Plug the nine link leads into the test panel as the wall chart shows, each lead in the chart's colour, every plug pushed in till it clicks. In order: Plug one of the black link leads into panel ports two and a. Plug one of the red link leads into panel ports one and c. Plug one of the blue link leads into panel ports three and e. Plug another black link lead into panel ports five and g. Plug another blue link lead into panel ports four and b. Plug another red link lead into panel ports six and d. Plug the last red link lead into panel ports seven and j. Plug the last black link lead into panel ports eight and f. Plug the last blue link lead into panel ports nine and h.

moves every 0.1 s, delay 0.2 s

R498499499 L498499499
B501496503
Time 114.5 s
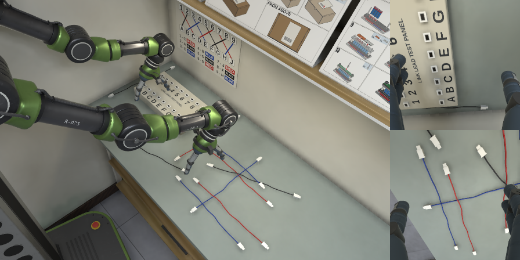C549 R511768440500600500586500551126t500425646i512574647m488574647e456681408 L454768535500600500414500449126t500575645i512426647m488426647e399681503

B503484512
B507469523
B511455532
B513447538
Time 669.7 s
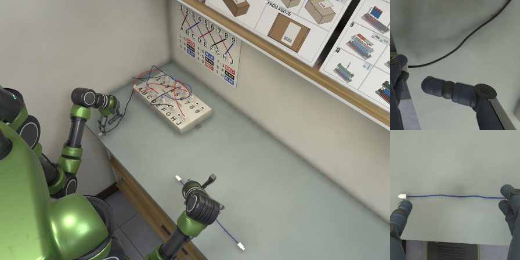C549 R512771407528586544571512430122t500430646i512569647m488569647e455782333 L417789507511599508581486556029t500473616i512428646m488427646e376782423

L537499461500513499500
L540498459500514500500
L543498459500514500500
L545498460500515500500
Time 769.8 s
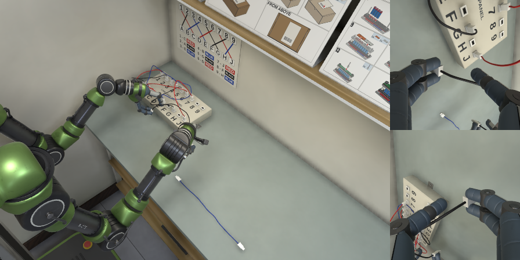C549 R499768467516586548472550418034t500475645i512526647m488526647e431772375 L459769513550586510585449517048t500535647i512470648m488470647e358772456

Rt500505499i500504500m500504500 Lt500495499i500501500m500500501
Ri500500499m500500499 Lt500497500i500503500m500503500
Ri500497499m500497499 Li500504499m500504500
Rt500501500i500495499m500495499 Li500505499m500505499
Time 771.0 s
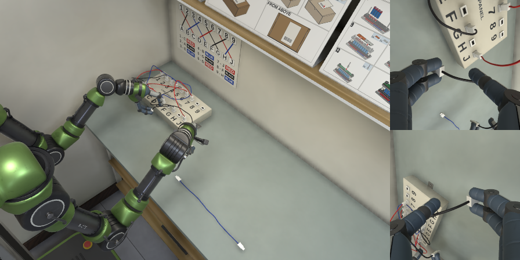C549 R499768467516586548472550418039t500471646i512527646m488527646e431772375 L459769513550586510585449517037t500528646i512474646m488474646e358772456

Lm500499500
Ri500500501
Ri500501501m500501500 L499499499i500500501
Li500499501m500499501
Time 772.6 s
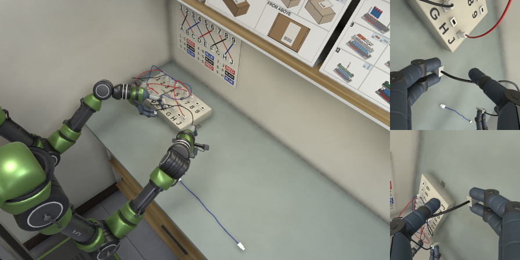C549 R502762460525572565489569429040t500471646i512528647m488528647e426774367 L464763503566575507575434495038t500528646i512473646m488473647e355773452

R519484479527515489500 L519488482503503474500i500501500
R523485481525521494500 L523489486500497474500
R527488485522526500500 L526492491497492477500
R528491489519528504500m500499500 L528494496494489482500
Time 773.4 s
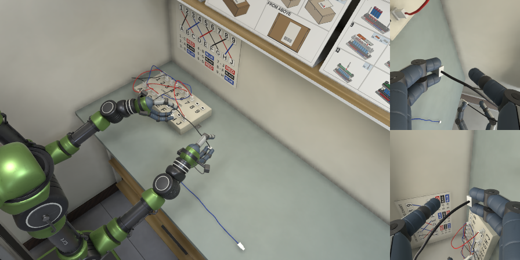C549 R517752450563530572481595476040t500471646i512528647m488528646e412776356 L480756494592536513537407495038t500528646i512473646m488473647e350775446

R522495498512527510500 L529498508488478496500
R523496501511526510500 L530500510487476496500
R526496505507524512500 L532501512487475497500
R529497510502522515500i500500501 L534502513488476499500i500500499
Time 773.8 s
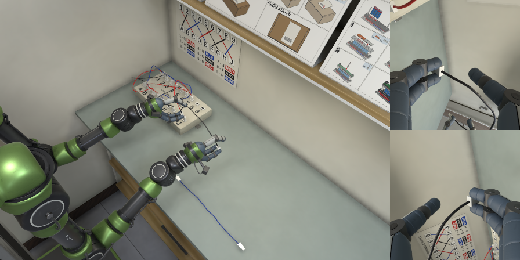C549 R525751449579530554466594498040t500471646i512528646m488528646e415776360 L490755497590534528531406514037t500528646i512473647m488473647e356774446

R530498514497518518500 L534502513490479502500
R530500517492513520500 L533501512493483505500
R528501520487506521500 L531501512496487509500
R526501522484500521500 L530501512498490512500m500499500
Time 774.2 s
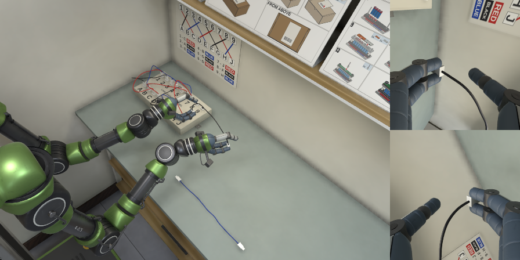C549 R535751451584542535452587510040t500471646i512528647m488528646e425774371 L501756502581538545524409534037t500528646i512474646m488474647e368770447

R525501524482495520500 L530501512499493514500
R524502527480490519500m500500501 L530502513499495516500
R522502527481487516500 L528502513499497516500
R518502524483486513500 L523501513499498515500
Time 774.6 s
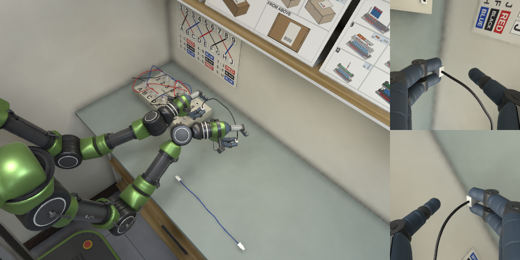C549 R544752459572566524433574496040t500471646i512528647m488528646e437767385 L511757506570549552531413539038t500528646i512473646m488473647e382764449

R512501518488489508500 L516500510500499511500
R506500510493493504500 L508499506500500507500
L502498502500500503500i500500501
Rm500500499
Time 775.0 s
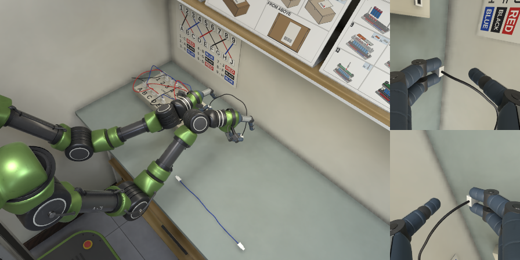C549 R550754466558579520426562474040t500471646i512528647m488528647e448758394 L518759510560560554543420541038t500528646i512473646m488473647e394755452

hold
L499499500
hold
B501505500
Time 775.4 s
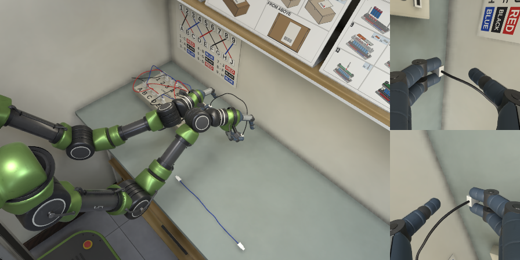C549 R550754467557579520426561472040t500471646i512528647m488528647e449757395 L519758510559561554545420541038t500528646i512473647m488473647e395754452

Li500500499 B505517500
R498498501500500500500i500500499 B509532500
B513545500
B514552501
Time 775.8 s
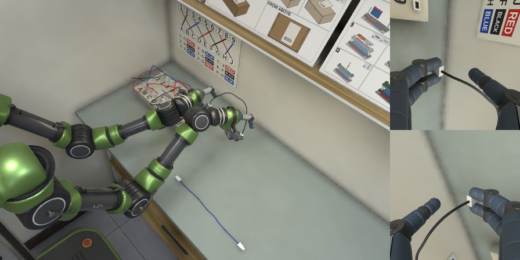C549 R549754469557579520426561472040t500471646i512528647m488528646e448757397 L518758513559560554545420540038t500528646i512473647m488473647e394754455

B514551501
R499499498 B512542501
Lm500500501 B508527500
Ri500501501
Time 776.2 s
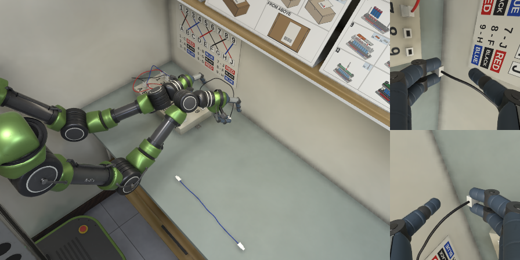C549 R538754492557579520426561471040t500471646i512528646m488528646e439757416 L507759536559561553544421541038t500528646i512473646m488473647e385754473

hold
hold
hold
Lm500500499
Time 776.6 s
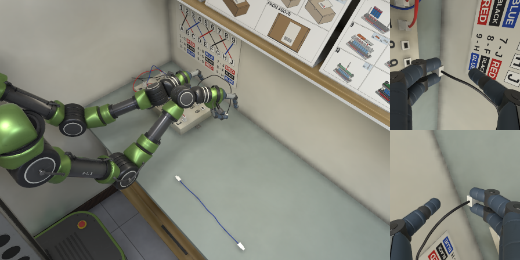C549 R537754494557580520426561472040t500471646i512528647m488528646e436757423 L506758538559560554545420541038t500528646i512473646m488473647e382754480

hold
Ri500499500m500499501
hold
Li500501500
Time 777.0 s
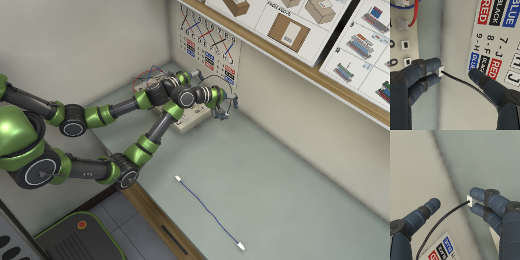C549 R537754495557580520426561472040t500471646i512528647m488528646e436757423 L505759539559561554545420541038t500528646i512473646m488473647e382754479

Rm500499500
hold
hold
L498506502
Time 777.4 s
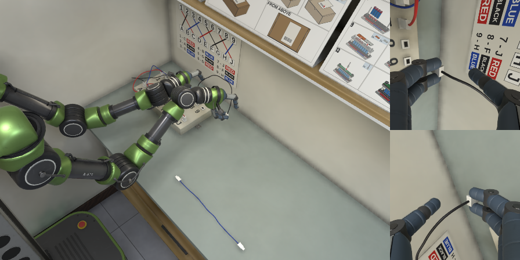C549 R537754494557580520426561472039t500471646i512527647m488527647e436757423 L506758538559560554545420541038t500528646i512473646m488473646e382754479

Rm500500499 L498513503i500500501
Ri500501500 L498519504
L499521505499500500500
L499521505
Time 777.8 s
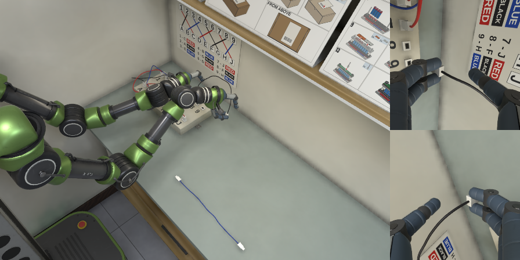C549 R537754494557580520426561472039t500471646i512527647m488527647e436757423 L505761539559561554545420541038t500528646i512473647m488473646e382754480

L499522505
L498522505
L498522505499501500500
L498521505i500500499m500500501
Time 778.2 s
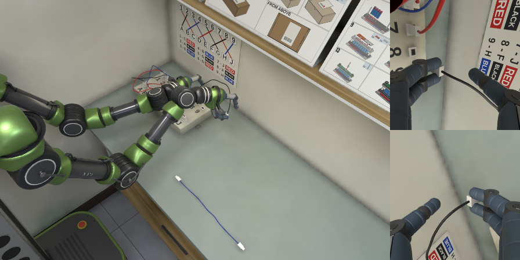C549 R537754494557580520426561472040t500471646i512528647m488528646e436757423 L506768540559561553545421541038t500528646i512473647m488473646e382754480

L498520505
L498517504
L499513502
L499507500
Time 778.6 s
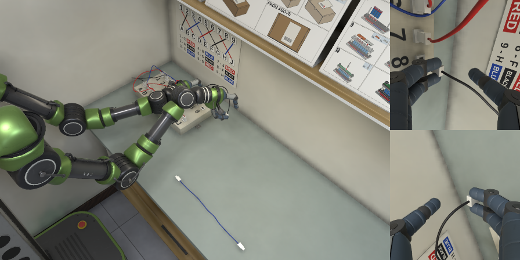C549 R537754494557580520426561472040t500471646i512528647m488528646e436757423 L505776542559562552545421542038t500528646i512473647m488473647e381754481

L499504499
hold
Lm500500499
hold
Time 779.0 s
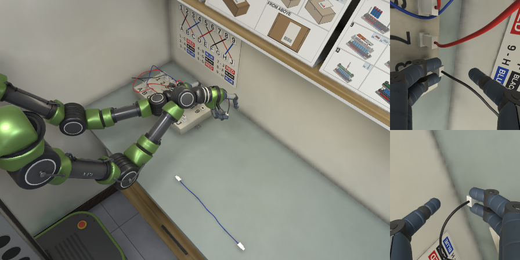C549 R537754494557580520426561472040t500471646i512528647m488528646e436757423 L505779542559562552545421542038t500528646i512473646m488473647e381754481

L498499500
hold
hold
Rm500500501
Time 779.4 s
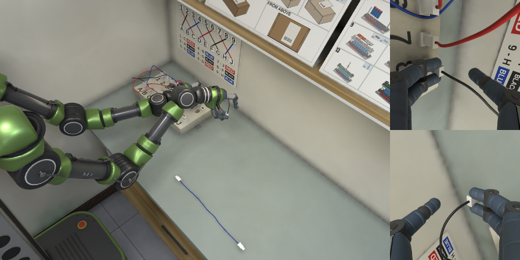C549 R537754494557580520426561472040t500471646i512528647m488528646e436757423 L505779542559562552545421542038t500528646i512473646m488473646e381754481

hold
Ri500501500
Ri500501499m500499500
Li500499501
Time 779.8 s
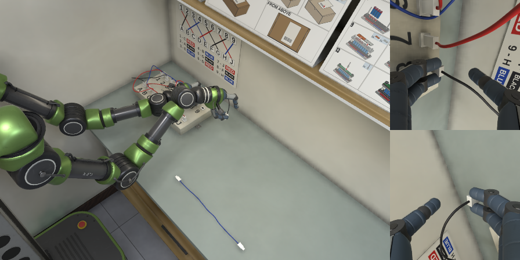C549 R537754494557580520426561472040t500471646i512528647m488528647e436757423 L505779542559562552545421542038t500528646i512473646m488473646e381754481

hold
Rm500499499
hold
Lm500500501
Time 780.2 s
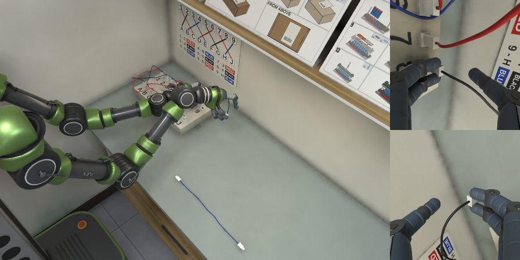C549 R537754494557580520426561472040t500471646i512528646m488528647e436757423 L505779542559562552545421542038t500528646i512473647m488473646e381754481

Ri500500501
L498498500
Li500501499m500501500
hold
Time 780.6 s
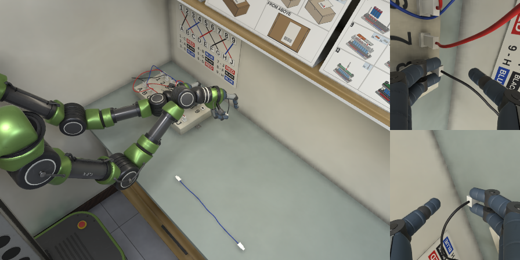C549 R537754494557580520426561472040t500471646i512528646m488528646e436757423 L505779542559562552545421542038t500528646i512472647m488472647e381754481

hold
hold
hold
L499499499
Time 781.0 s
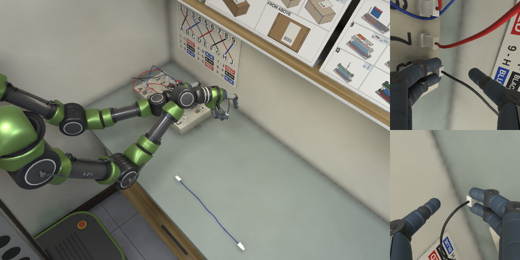C549 R537754494557580520426561472040t500471646i512528646m488528646e436757423 L505779543559562552545421542038t500528646i512473646m488473647e381754481

L500499499m500500499
hold
L499500499
L499502499
L498503500
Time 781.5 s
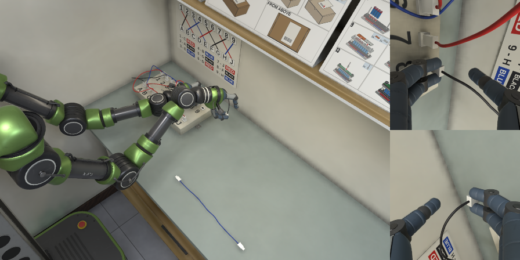C549 R537754494557580520426561472040t500471646i512528646m488528646e436757423 L506779542559562552545421542037t500528646i512473646m488473646e381754481

L498504500
Ri500501501 L498504500
L498504500i500499501m500499501
hold
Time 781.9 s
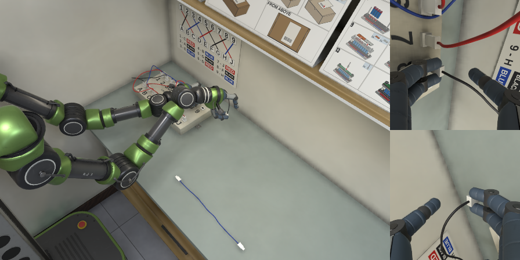C549 R537754494557579520426561472040t500471646i512528647m488528646e436757423 L505780542559562552545421542037t500528646i512474646m488474646e381754481

Li500497501
Lm500497501
L499501500i500496501m500496501
Ri500501500 Li500495501m500495501
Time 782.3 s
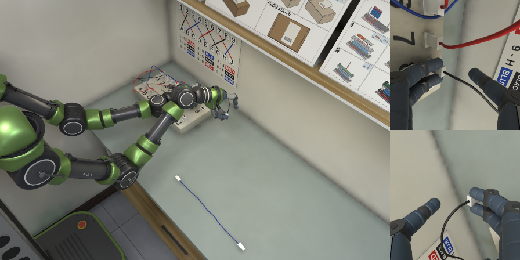C549 R537754494557579520426561472040t500471646i512528647m488528646e436757423 L505780542559562552545421542035t500528646i512476646m488476646e381754481

Lt500481499
Lt500477496
Ri500500499 Lt500476495m500496501
Lt500481493
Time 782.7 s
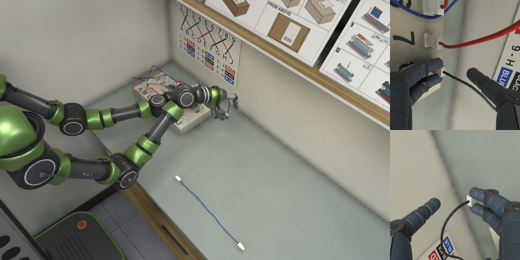C549 R537754494557579520426561472040t500471646i512528647m488528646e436757423 L505780542559562552545421542028t500520646i512475646m488475646e381754481

Rm500500501
Ri500501500 Lt500493497
Li500496501m500497501
hold
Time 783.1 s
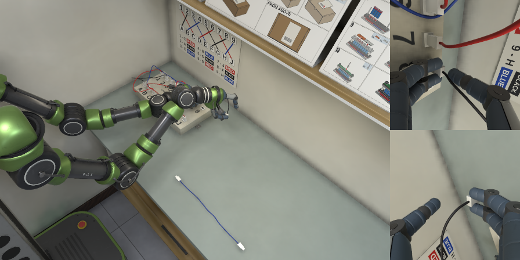C549 R537754494557579520426561472040t500471646i512528646m488528647e436757423 L505780542559562552545421542007t500499640i512475646m488474646e381754481

Rm500499500
Rm500499499
hold
hold
